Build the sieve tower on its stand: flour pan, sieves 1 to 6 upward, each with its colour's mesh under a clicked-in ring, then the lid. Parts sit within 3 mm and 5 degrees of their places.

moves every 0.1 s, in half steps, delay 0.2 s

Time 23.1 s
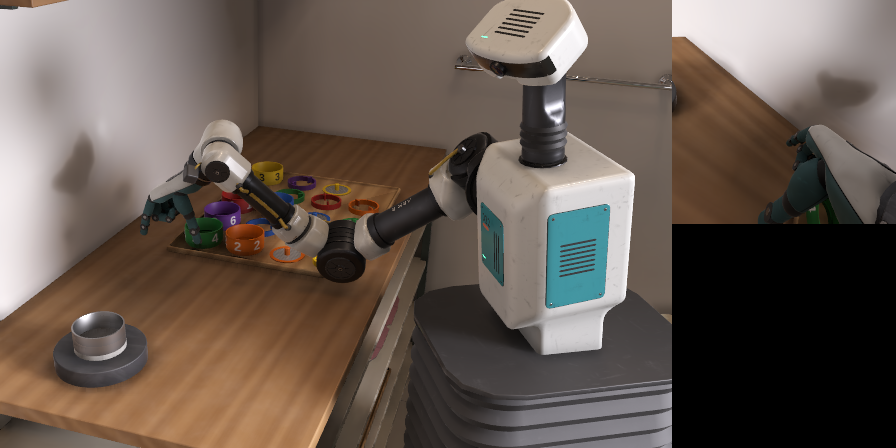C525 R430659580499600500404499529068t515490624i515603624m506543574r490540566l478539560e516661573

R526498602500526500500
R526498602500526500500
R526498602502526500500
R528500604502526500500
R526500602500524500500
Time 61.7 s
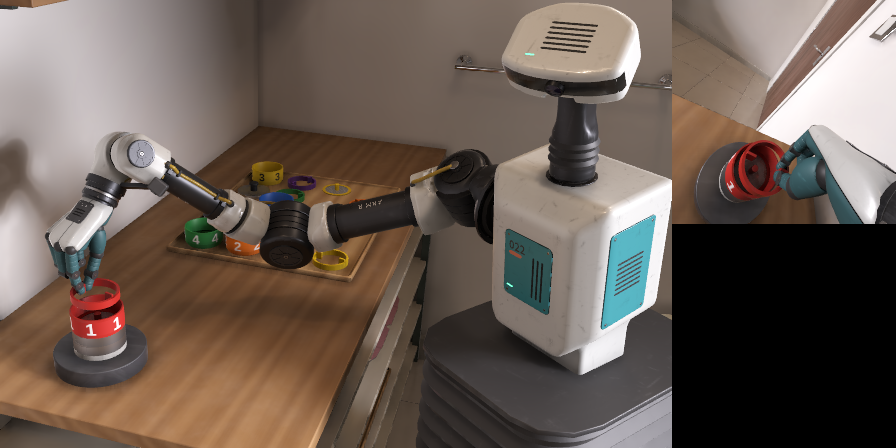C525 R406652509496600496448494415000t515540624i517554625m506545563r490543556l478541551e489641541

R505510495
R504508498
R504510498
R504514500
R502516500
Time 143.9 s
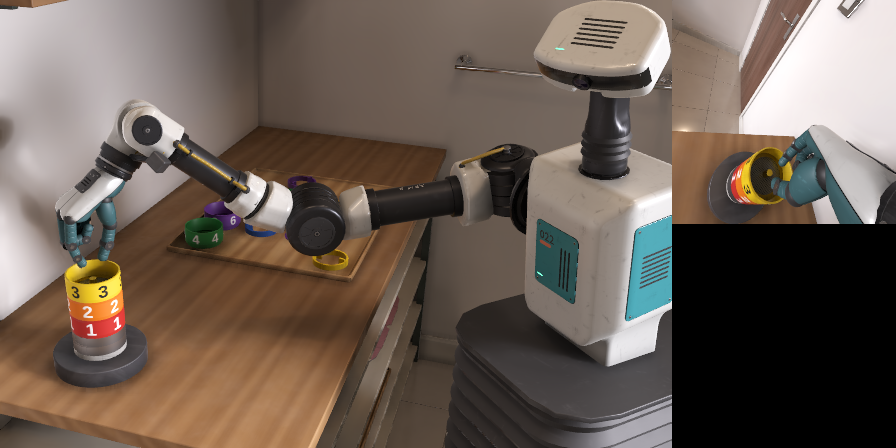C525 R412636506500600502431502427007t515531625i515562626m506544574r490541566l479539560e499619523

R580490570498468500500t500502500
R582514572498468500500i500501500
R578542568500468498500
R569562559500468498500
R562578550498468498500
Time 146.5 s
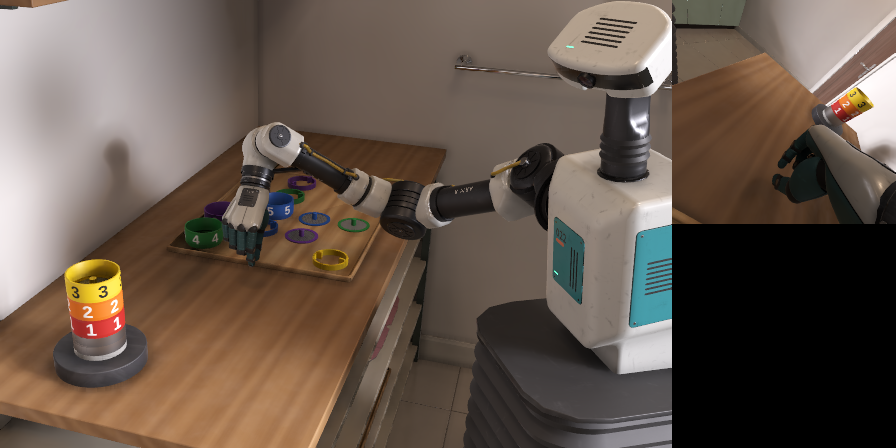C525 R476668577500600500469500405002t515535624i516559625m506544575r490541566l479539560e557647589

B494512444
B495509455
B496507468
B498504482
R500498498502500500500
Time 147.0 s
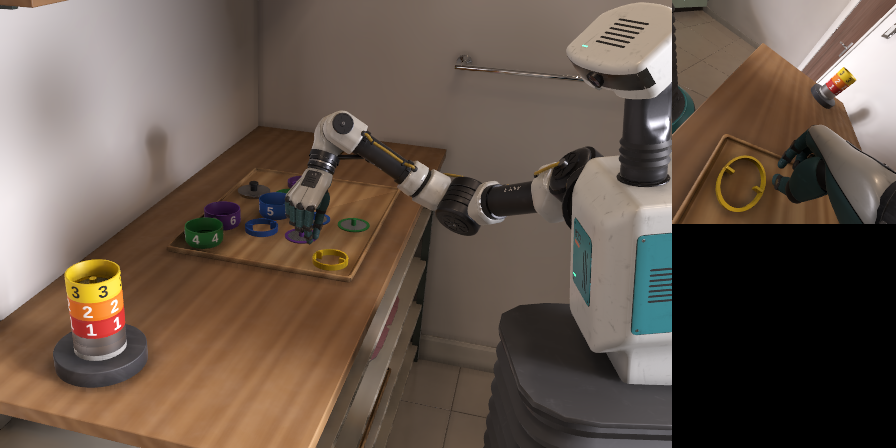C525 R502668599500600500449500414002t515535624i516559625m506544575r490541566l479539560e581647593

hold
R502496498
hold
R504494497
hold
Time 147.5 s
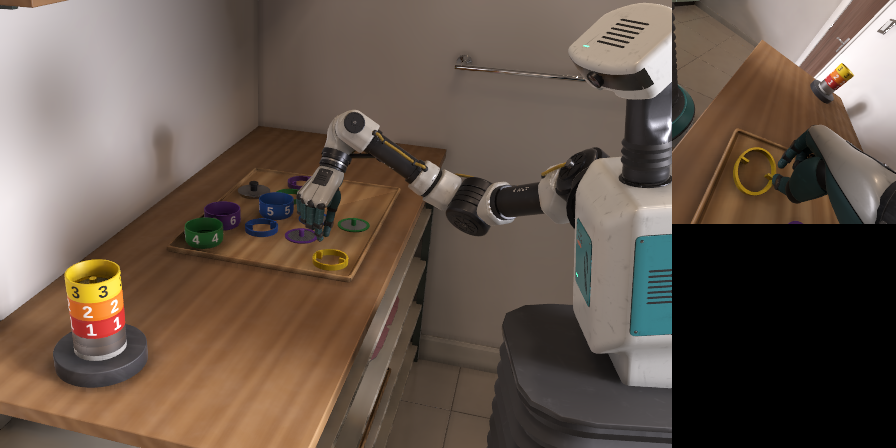C525 R504668601500600500448500415002t515535624i516559625m506544575r490541566l479539560e583647594

hold
hold
hold
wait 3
R500518496
R499540494
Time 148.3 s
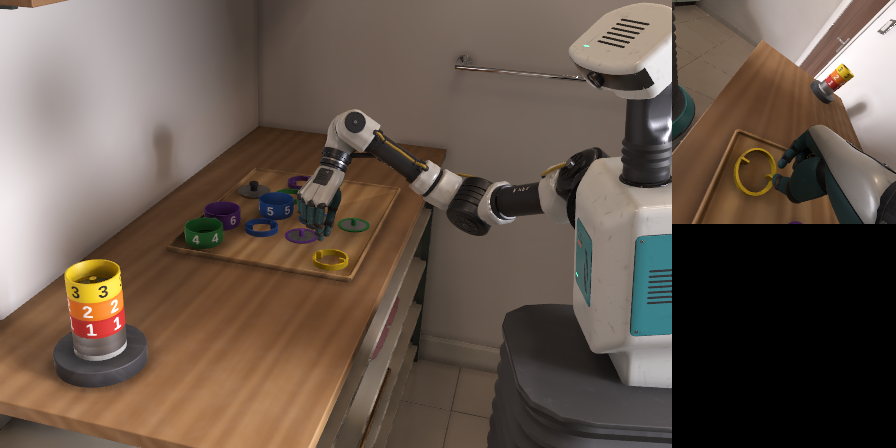C525 R504668601500600500448500415002t515535624i516559625m506544575r490541566l479539560e583647593

R499544494
R500534496
R502524498
R502516498
R498508500
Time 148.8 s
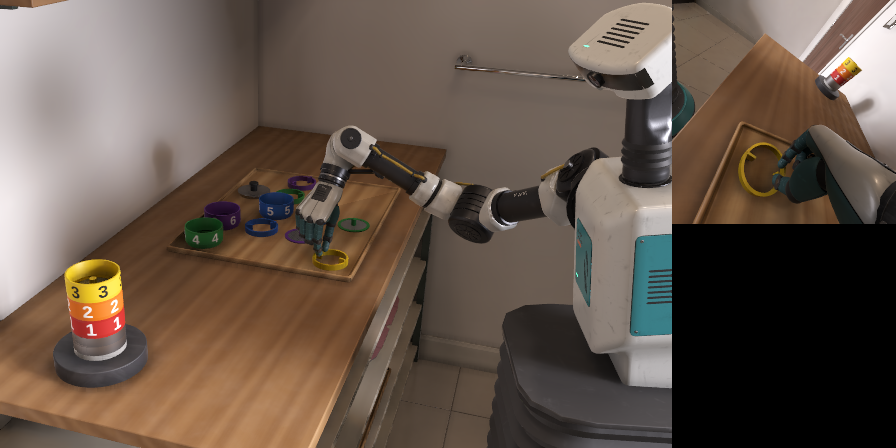C525 R504678600500600500448500415002t515535624i516559625m506544575r490541566l479539560e584651591

R496500502t500505500i500495500
R496496502
R498496500t500505500i500495500
Rt500505500i501495500
R502494498t500504498i501495498m500500499l500500499
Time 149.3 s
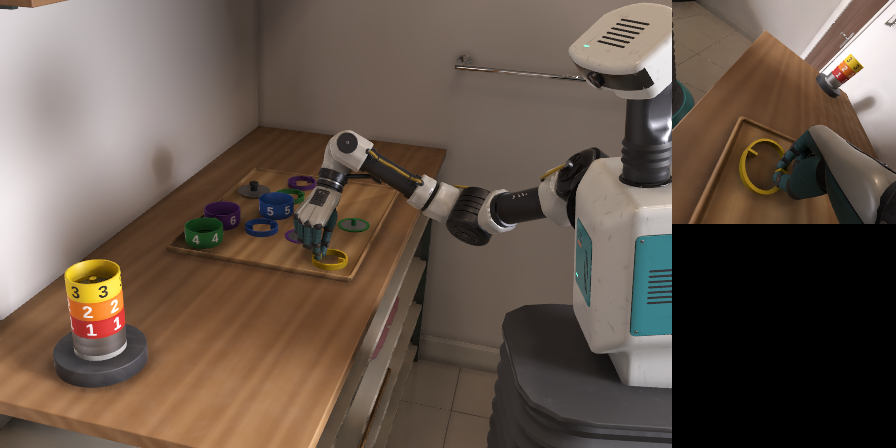C525 R503680601500600500448500415000t515538625i516555626m506544575r490541566l479539560e582651590

R502486498t501508497i502491497m500500497r500500498l500500498
R502476498t501510496i502490496r500500497l501500497
R502458498m500500497
R502444496i501490496m501500497r500500497l501501497
R502440496m501500497r500500497
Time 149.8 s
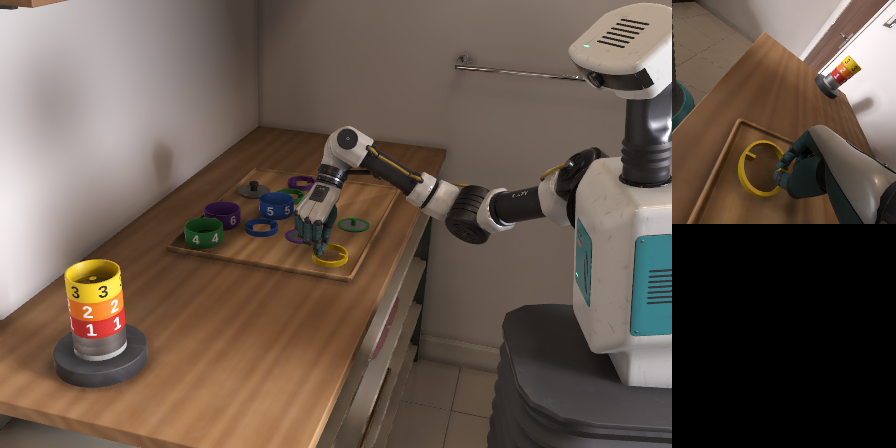C525 R503675601500600500448500415000t515540624i517554626m506544572r490541563l479539557e581649591

R500440498500502500500m500500497l500500498
R492434501498514502500t502510497m500500497r500500497l500500498
R481424506498530502500
R471420507498538502500m500500497r500501497l500501498
R465422506500538504500
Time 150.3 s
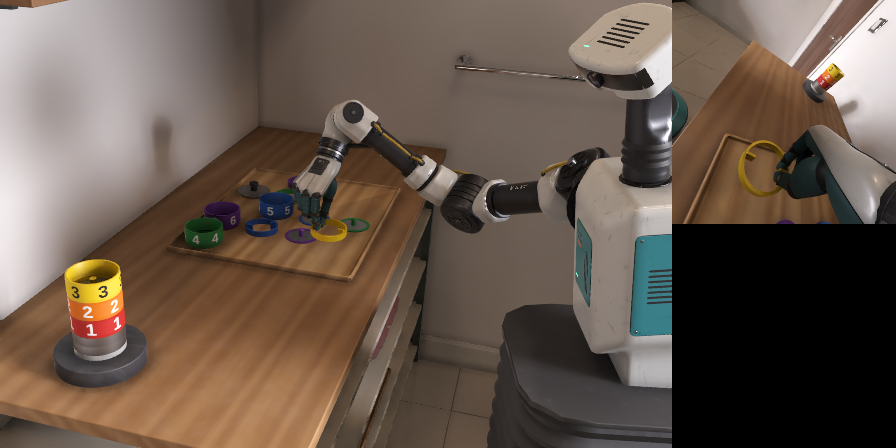C525 R500658602499600499439499421000t515540624i516554625m506544567r490540559l479540554e578643593

R461424507500536504500m500500497l500501498
R458426511500536504500r499501499
R452432512500538504500
R446440514500538504500
R436460514500536502500m500501499r500501499l500501499
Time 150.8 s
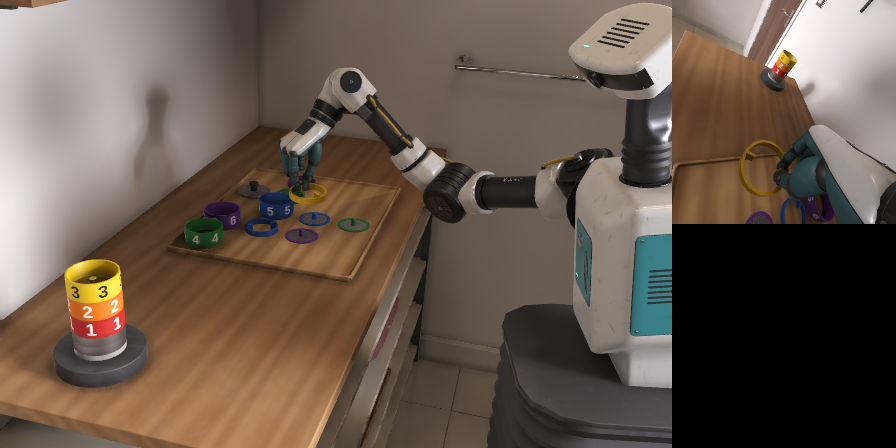C525 R489639605496600499415496447000t515540624i516554625m507544564r490542557l478541551e566636588

R429476518502536502500
R438490513502528502500
R457496509502516502500
R477502507502508502500
R490504503
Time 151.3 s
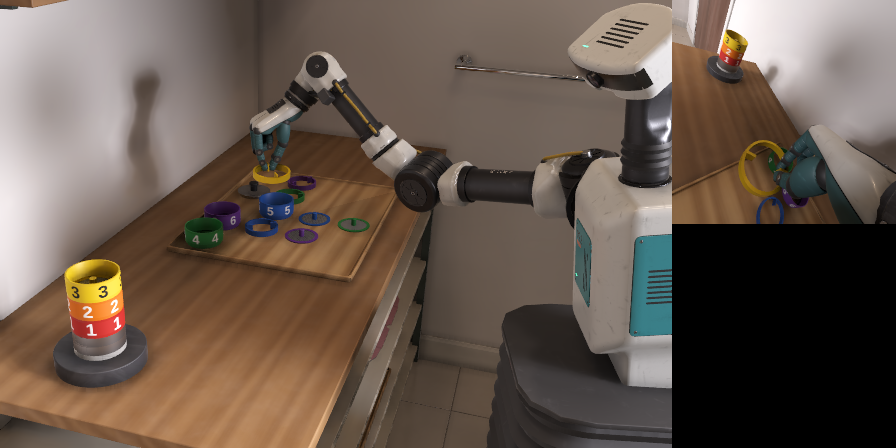C525 R472634609495600499404495472000t515540624i516554625m507545563r490543556l478542551e552627578

R498502500
hold
hold
hold
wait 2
R502498496
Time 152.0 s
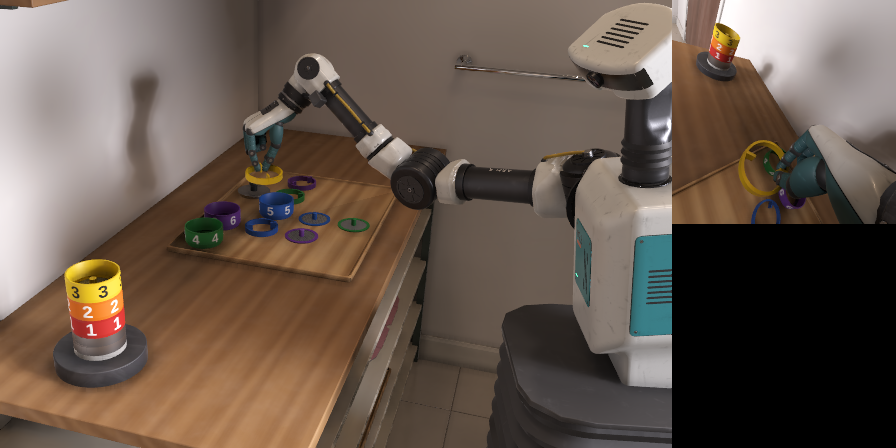C525 R470635610494600500404494473000t515540624i516554625m507545563r490543556l478542551e551626577

hold
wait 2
B501500503
B503500513
B507500528
B511501542
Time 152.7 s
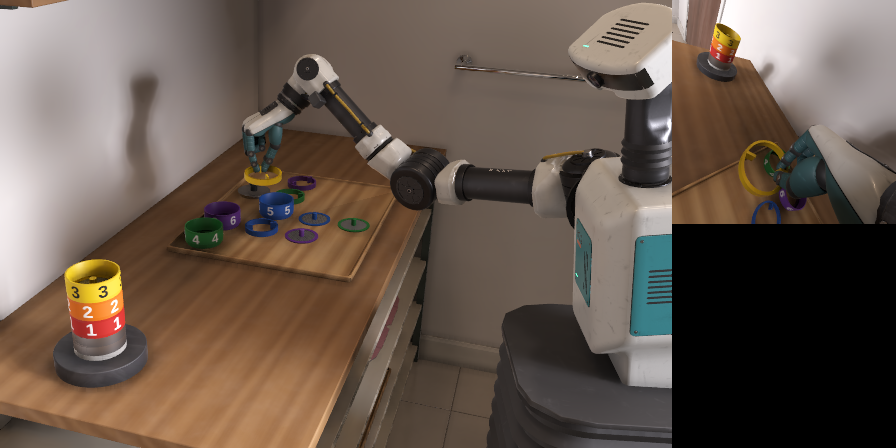C525 R468635608494600500404494472000t515540624i516554625m507545563r490543556l478542551e549626576

B514502553
B516502562
R502494496 B517502568
B518502571
B518502572
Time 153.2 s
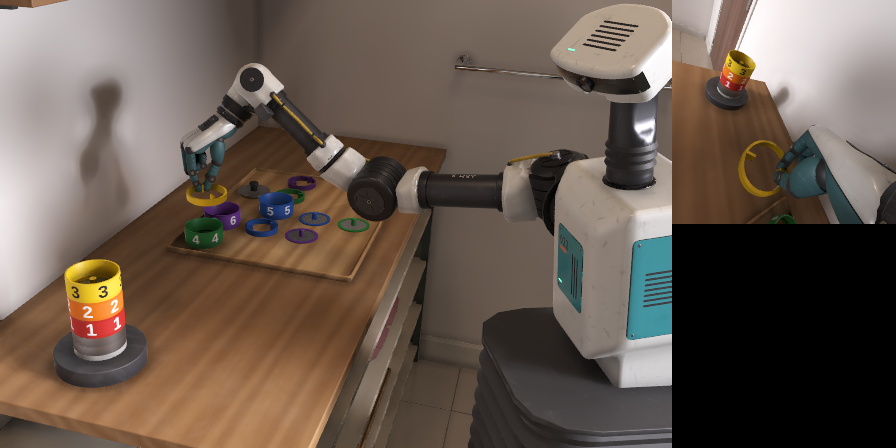C525 R437635572494600498412494453000t515540624i516554625m507545563r490543556l478542551e523626558

B517502569
B515502563
B513502554
B511501543
B508501529
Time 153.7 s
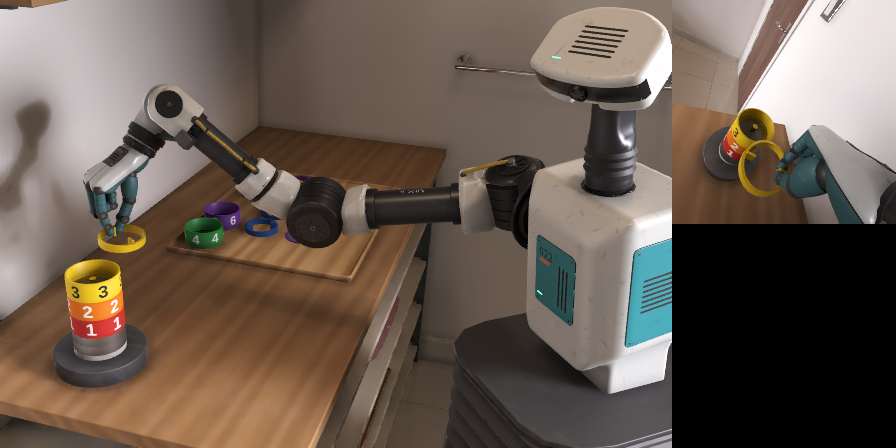C525 R412635522495600497427494432000t515540624i516554625m507545563r490543556l478542551e499626530

B504500515
hold
hold
hold
hold
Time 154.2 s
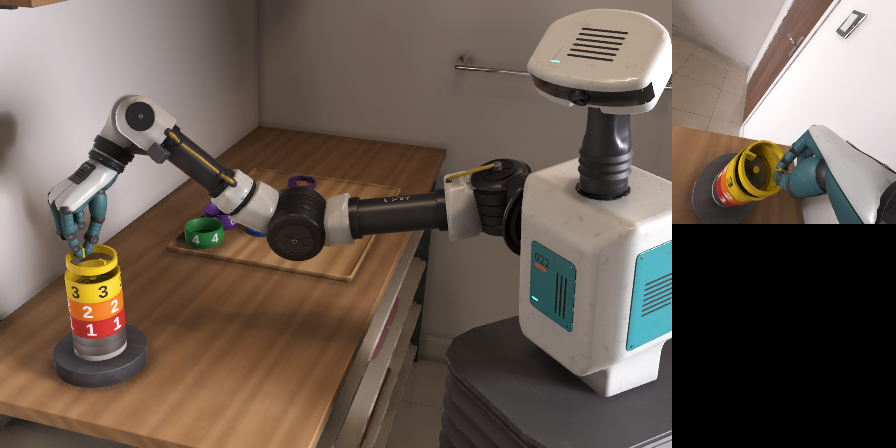C525 R408635510495600497431494428000t515540624i516554625m507545563r490543556l478542551e494626523

R502498496
hold
hold
hold
hold
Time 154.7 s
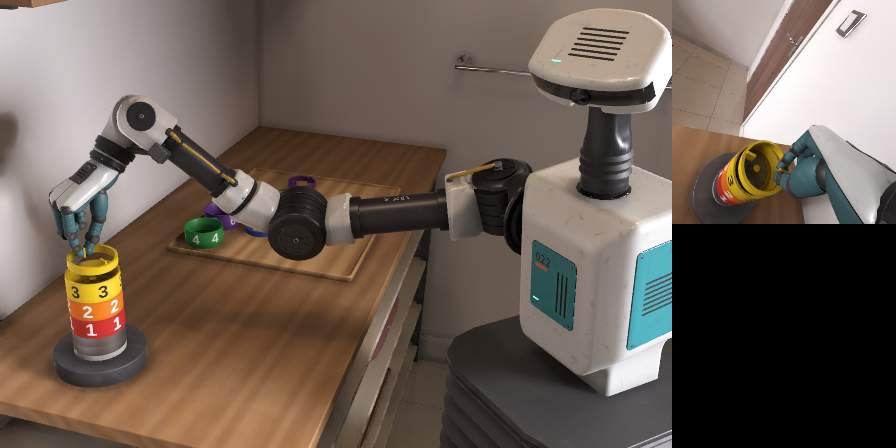C525 R408635510495600497431494428000t515540624i516554625m507545563r490543556l478542551e494626523

hold
R500500496
R499506494
R501506494
R504506497
R504510498
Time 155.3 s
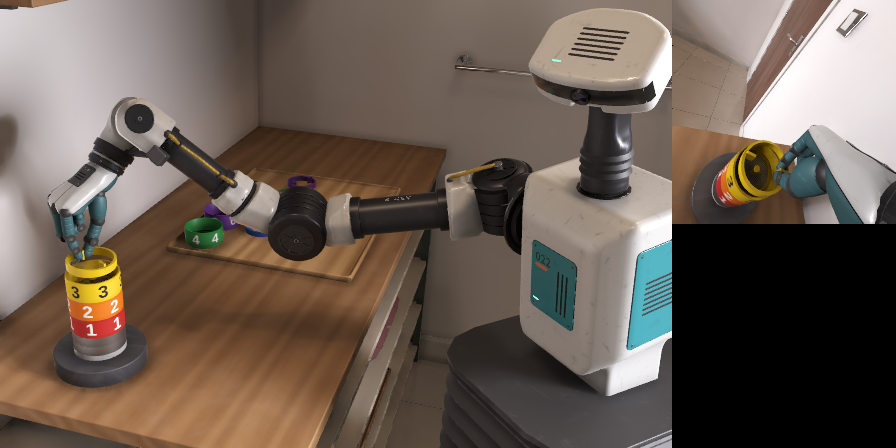C525 R407637509495600497431494428000t515540624i516554625m507545563r490543556l478542551e494627522

R504514500
R504516498
R504516498
R504518500
R504518500
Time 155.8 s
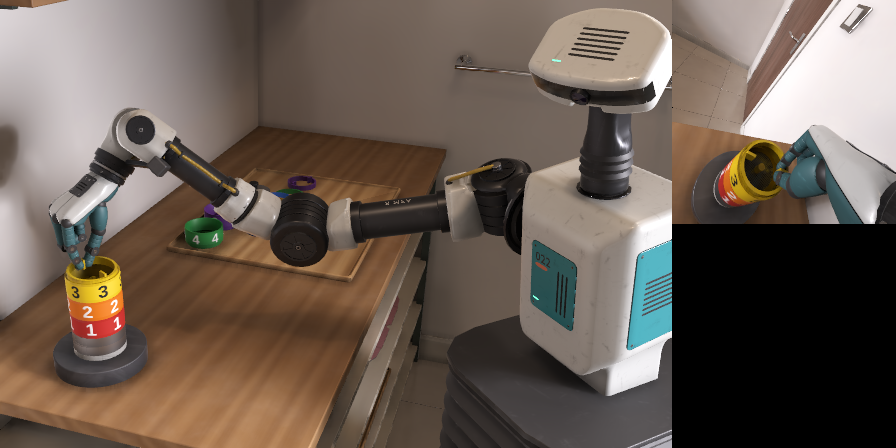C525 R407641509495600497431494428000t515540624i516554625m507545563r490543556l478542551e495629523

R502512498
R502506498
R504504498
hold
R504498498
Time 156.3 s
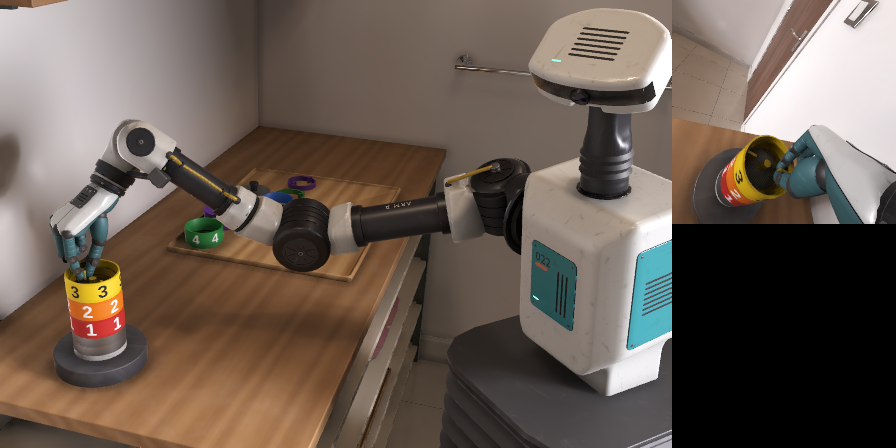C525 R407645509495600497431494428000t515540624i516554625m507545563r490543556l478542551e496633524

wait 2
Rt502508498i501493498
R504496498t501503499i501498499
Rt500499500i500501500
R504496498t500497500i500503500
R506494497t500495500i499505500
R509492495t500494500i499505500m500498503r500500503l500498503
R509482495t500496500m500499503r500499504l500499503
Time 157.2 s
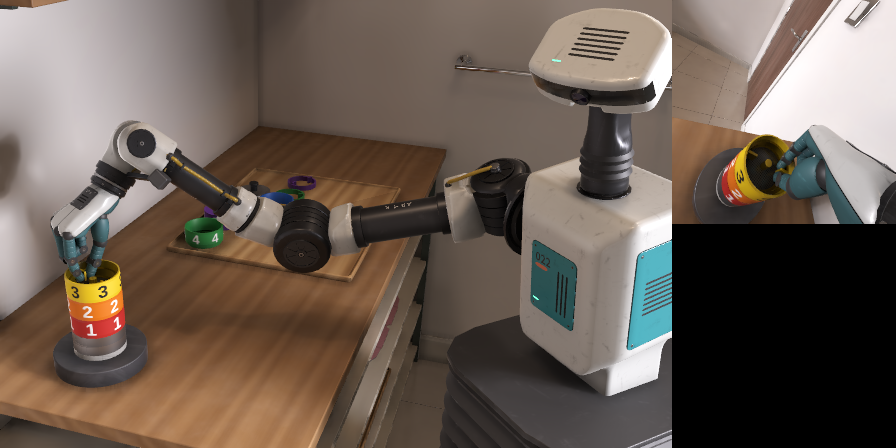C525 R408645509495600497431494428000t515538625i516556626m507545563r490543556l478542551e496633524

R511472493t500495500i499505500m500499507r500498507l501498506
R520470486503508494500t500487500i499514500m500500504r500499504l501499503
R527478479507520489500r500501504l501498503
R520486484505546491500i500509500m500499504r500500502l501499503
R509494493502572496500r500500502
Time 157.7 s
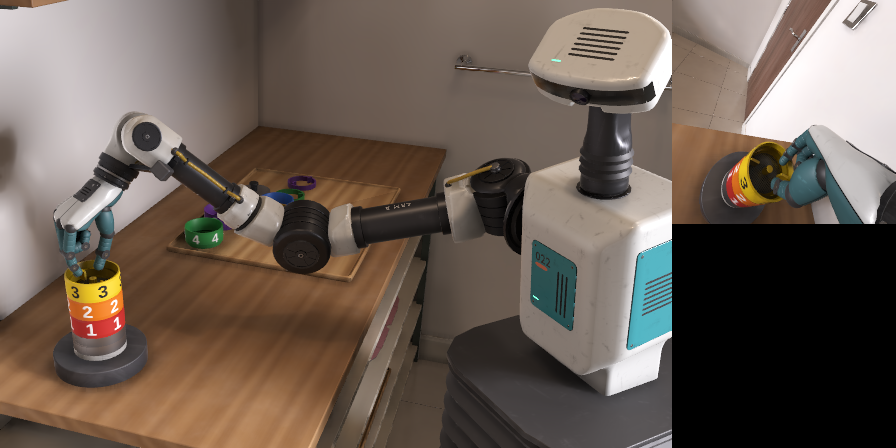C525 R411640506499600499426499433018t515524625i515571626m507544569r490541563l479539556e496633521

R504498498500586500500m500500504l500500502
R504496500500588502500r500499501
R504496500500590500500r500499501
R502496498502588500500
R502496498502586500500r500500501
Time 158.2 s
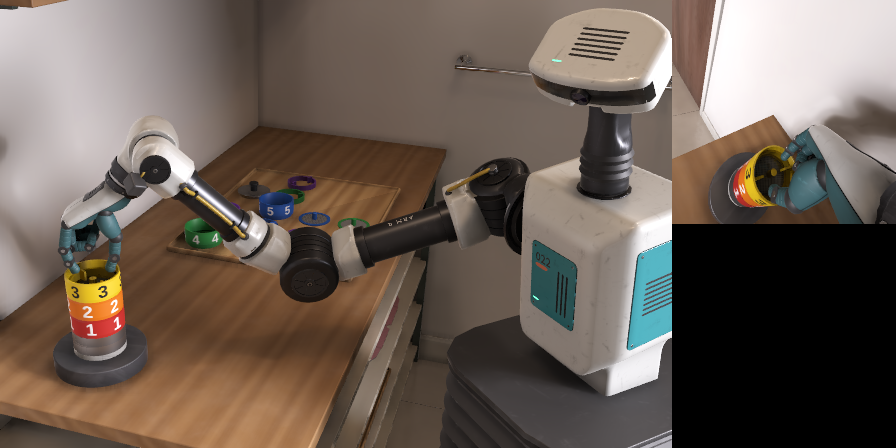C525 R412640506500600499400500503023t515520624i515574626m507543574r490541565l479539559e499641510

R502496498502584500500
R502496498502564500500
R502496498502538500500
R504496500500518500500
hold
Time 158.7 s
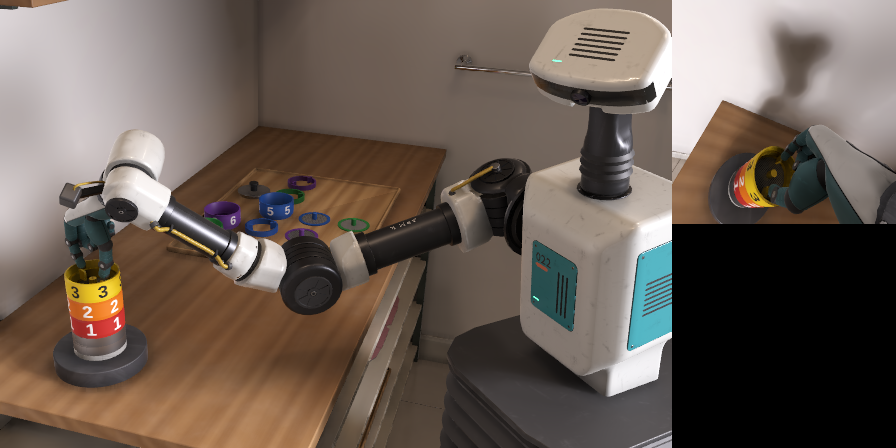C525 R412640505499600500421500562023t515520624i515574626m507543574r490540566l479539559e498636497

hold
hold
R502502498502502498500
R502508500
R502514500500502498500
R502520500498502498500
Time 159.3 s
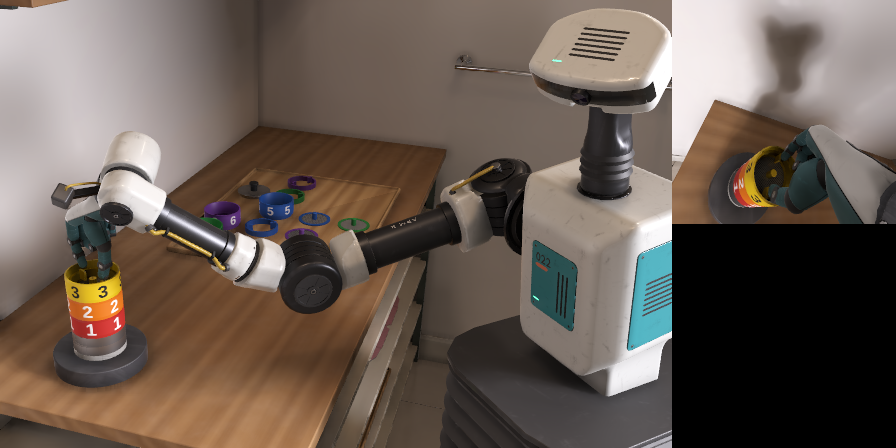C525 R412641505500600500424500565023t515520624i515574626m507543574r490540566l479539559e498636496

R502530500498500496500
R502538500497500494500
R502546500497500492500
R502550500
hold
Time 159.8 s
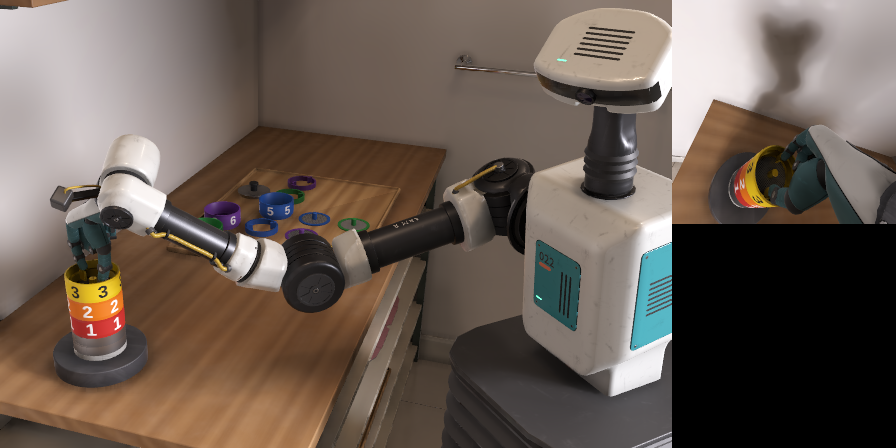C525 R412642506500600499424501565023t515520624i515573625m507543574r490540566l479539559e498636497

hold
R502536496501498492500i499501501
R504520497503498494500t501500500i499503501
R504510497504500497500i499504501
R504498497
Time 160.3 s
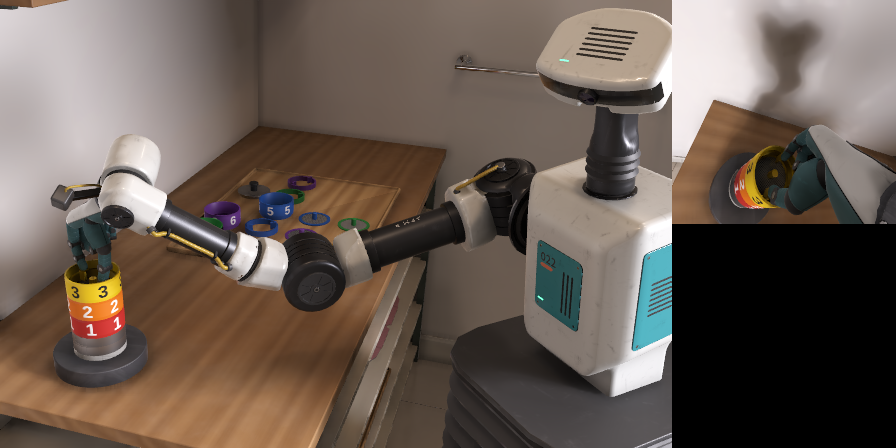C525 R412642506499600499424500565024t515519624i515573625m507543574r490540566l479539559e498636497

R504490498i499505500
R504480498t500499500i499505500
R506472499i500502500
R507470505t500493500i501505500
R512468534500506500500t500482500i501516500
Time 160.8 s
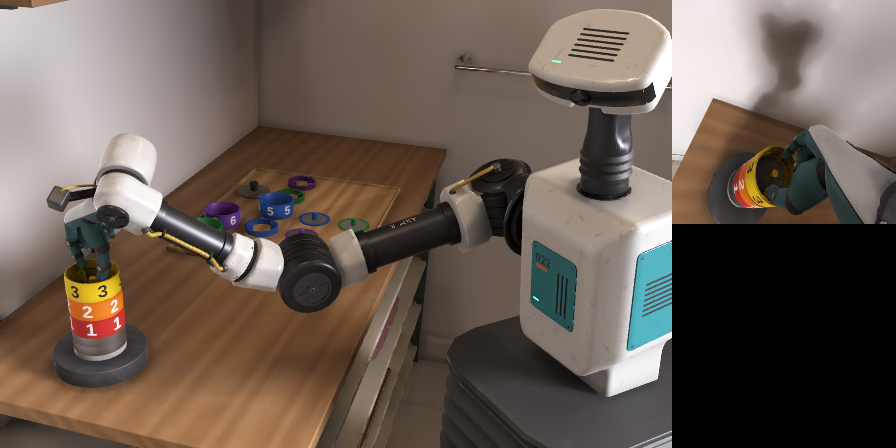C525 R412640506501600500424500565026t516519624i514577625m507543574r490540566l479539559e498635496

R516466566500512502500t500473500i501525499
R521482591500514502500i500520499
R524504602500514500500
R526518604500514498500
R526520600500514500500
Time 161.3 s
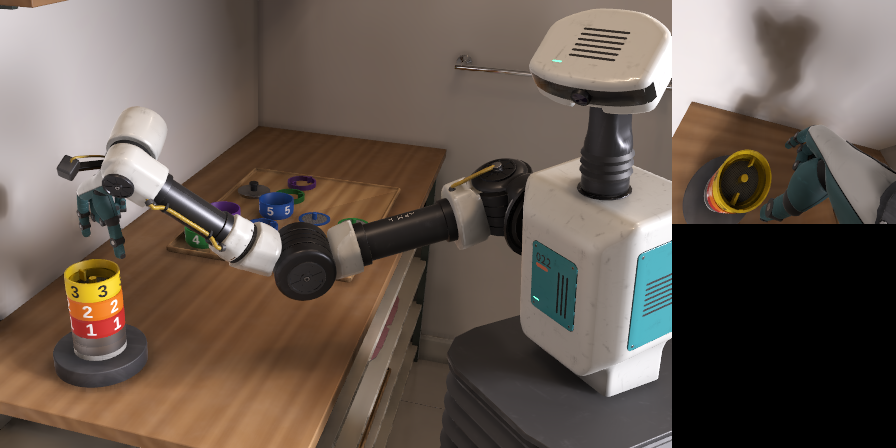C525 R415634521500600500430500571066t515492624i515603625m507543574r490540566l479539559e496635508

R524520600502516500500
R526522602502516500500
R524524600500514500500
R526524602500514500500
R524522600500514500500
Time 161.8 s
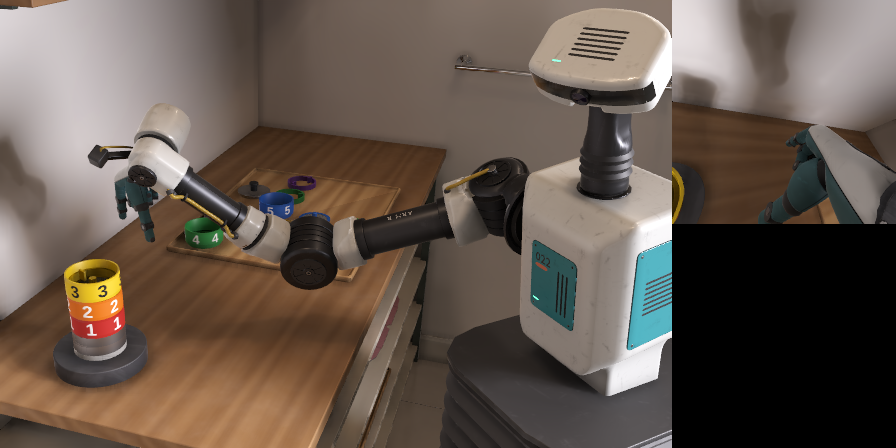C525 R421640546500600500439500580067t515490624i515603625m507543574r490540566l479539559e499641525

R524524600500514500500
R524524602502516500500
R526524600502516500500
R526526600500514500500
R526526602500514500500
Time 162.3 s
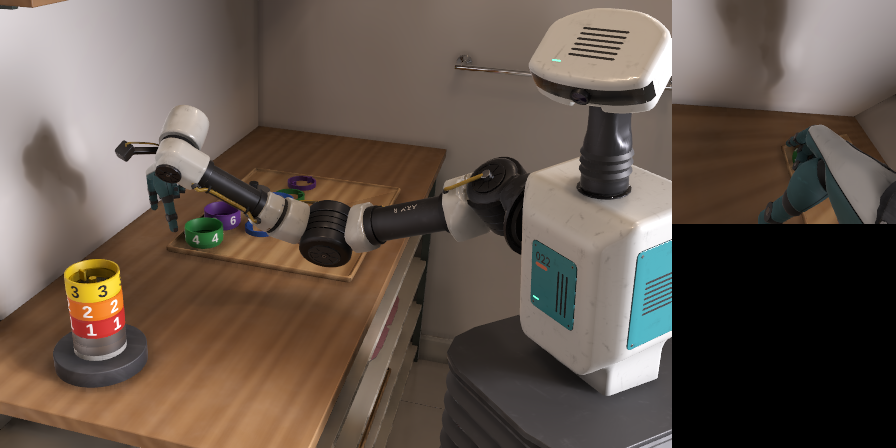C525 R428648576501600501452500588067t515490624i515603625m507543574r490540566l479539559e510642552

R524526602500514500500
R524528598500514502500
R526530598502516502500
R525530594502514500500
R519528573500510500500
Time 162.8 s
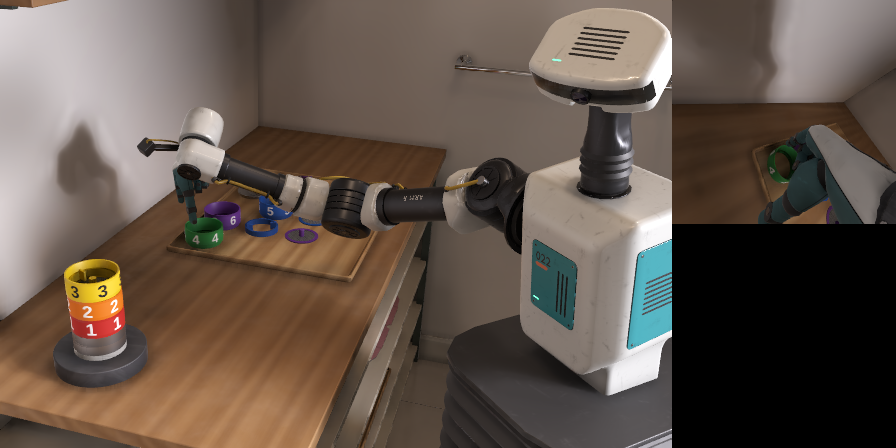C525 R434657604501600500464500593067t515490624i515603625m507543574r490541566l479539559e520636568

R515524546502508500500
R509522521
R505516505
R504510498
R506504497
